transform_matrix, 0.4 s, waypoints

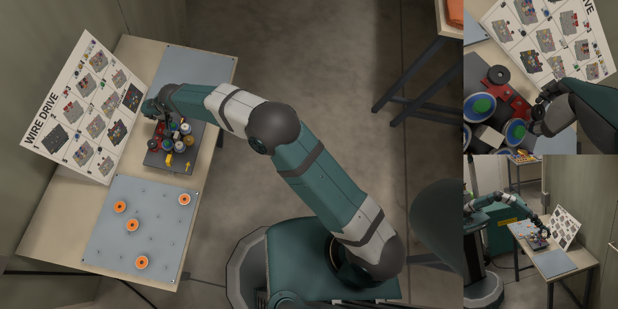R 523 522 952, 19 -19 -96, 34 93 -12, 40, tips 15 19 124, 24 74 125, 6 75 125. Base. Camera 12 329 1827, 39 -5 -92, -1 -100 5
matrix: -0.920 0.341 0.194 0.523 0.305 0.933 -0.193 0.522 -0.247 -0.118 -0.962 0.952; gripper: 0.040; thumb: 0.015 0.019 0.124; index: 0.024 0.074 0.125; middle: 0.006 0.075 0.125
base: 0.000 0.000 0.000

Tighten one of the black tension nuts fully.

matrix: -0.919 0.344 0.192 0.523 0.308 0.932 -0.192 0.522 -0.244 -0.118 -0.962 0.952; gripper: 0.031; thumb: 0.015 0.023 0.124; index: 0.024 0.069 0.125; middle: 0.006 0.071 0.125
